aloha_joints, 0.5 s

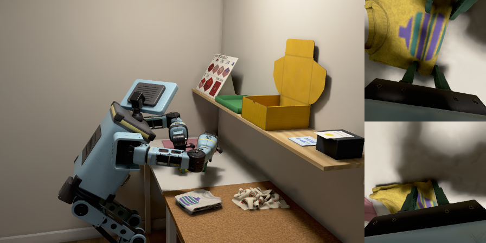R joints 117 23 -80 88 -86 91 64, 535 -59 819, -12 18 -98, -1 -98 -18, 40. L joints 130 -2 -96 102 87 -95 102, 411 -55 819, 17 18 -97, 0 -98 -18, 40. Torso joints 289. Base. Camera -94 -1961 1636, 24 94 -25, 97 -25 1
[2.277, -0.032, -1.670, 1.772, 1.526, -1.666, 1.781, 0.37, 2.048, 0.407, -1.397, 1.537, -1.502, 1.583, 1.123, 0.36, 0.289, 0.000, 0.000, 0.000]

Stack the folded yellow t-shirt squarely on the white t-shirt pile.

[2.285, -0.062, -1.690, 1.737, 1.549, -1.713, 1.772, 0.27, 2.021, 0.428, -1.371, 1.552, -1.491, 1.536, 1.115, 0.26, 0.289, 0.000, 0.000, 0.000]
